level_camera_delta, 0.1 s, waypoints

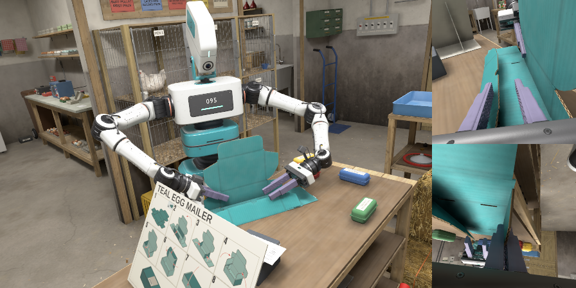R -29 616 1075, 79 54 27, -32 -1 95, 3. L 142 605 1057, -89 34 -31, -32 1 95, 41. Base. Camera 671, -4 34 94, 99 10 0

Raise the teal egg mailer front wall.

R499503498499501500497 L496519512502502500499 B500500500
